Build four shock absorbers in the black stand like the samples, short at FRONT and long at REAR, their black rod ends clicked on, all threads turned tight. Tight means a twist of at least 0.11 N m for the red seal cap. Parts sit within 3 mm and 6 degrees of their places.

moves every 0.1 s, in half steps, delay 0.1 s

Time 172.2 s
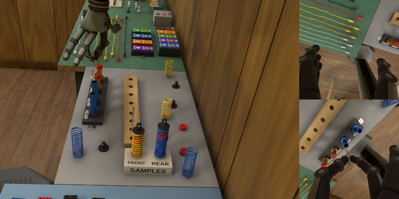C533 R466609474491599491437487423001t500489645i523592638m500508647r477591637e469510411 L447592569500600500527500404126t500576645i523426647m500426647r477426647e385502604

R502502498496500496500e495486518
R504506498494500492500e491478530
R504506498494500490500
R504508496494500492500e495488524
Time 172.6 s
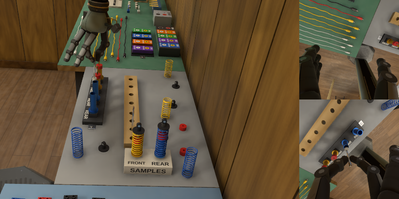C533 R467610473495599487437487424001t500489645i523592638m500508647r477591637e468507416 L447592569500600500527500404126t500576645i523426647m500426647r477426647e385502604

R502508496e497492518
R500508496
R498508498
R498508498
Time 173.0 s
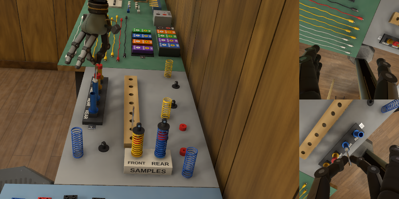C533 R467612473497599485437486424001t500489645i523592638m500508647r477591637e467506418 L447592569500600500527500404126t500576645i523426647m500426647r477426647e385502604

R498504498
hold
hold
R498512498
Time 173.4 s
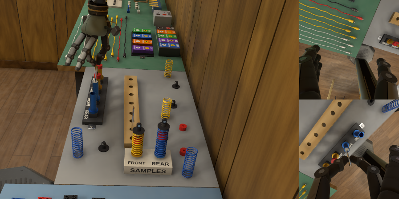C533 R467613473497599485437486424001t500489645i523592638m500508647r477591637e467506418 L447592569500600500527500404126t500576645i523426647m500426647r477426647e385502604

R498526498
R498540498500500498500
R498546498
R496542498500500498500
